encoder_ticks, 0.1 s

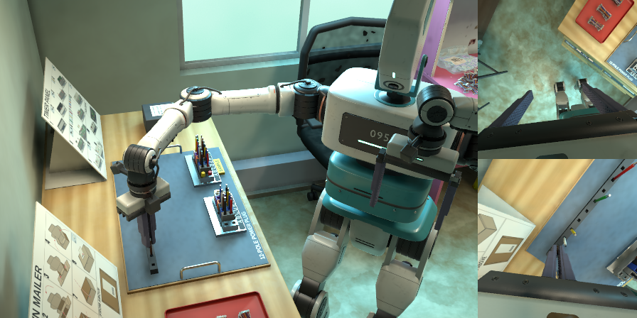R joints 88 57 -85 70 -92 92 -63, 533 -443 85, 0 0 -100, -97 24 0, 6. L joints 135 35 -98 106 -50 97 -109, 350 130 314, 0 0 -100, 0 -100 0, 128. Torso joints 312. Base. Camera 1253 233 1035, -71 -40 -58, -51 86 2
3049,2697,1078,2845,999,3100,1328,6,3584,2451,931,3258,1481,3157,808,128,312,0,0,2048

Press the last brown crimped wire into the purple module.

3050,2697,1078,2845,999,3099,1328,0,3584,2451,931,3258,1481,3157,808,128,312,0,0,2048
